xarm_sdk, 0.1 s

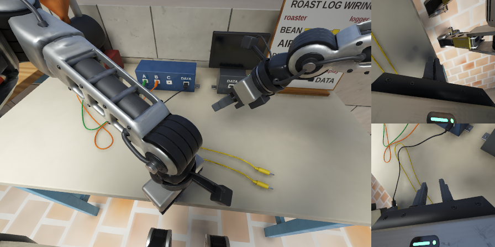R 435 -60 129, 26 53 -81, 78 -61 -15, 30. L 216 38 37, -3 2 -100, -80 60 3, 3. Base. Head 5 50. Camera 117 7 414, 64 6 -77, 10 -100 0
right.set_servo_cartesian([435.2, -60.2, 128.8, -169.1, -34.8, 45.6])
right.set_gripper_position(235)
left.set_servo_cartesian([216.1, 37.7, 36.6, 178.1, -0.1, -126.6])
left.set_gripper_position(27)
base.move(0.0, 0.0, 0.0)
head.move(5.5, 50.0)

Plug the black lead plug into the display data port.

right.set_servo_cartesian([435.2, -60.1, 128.8, -169.1, -34.8, 45.7])
left.set_servo_cartesian([231.2, 41.7, 57.1, 174.3, -0.5, -117.7])
left.set_gripper_position(0)
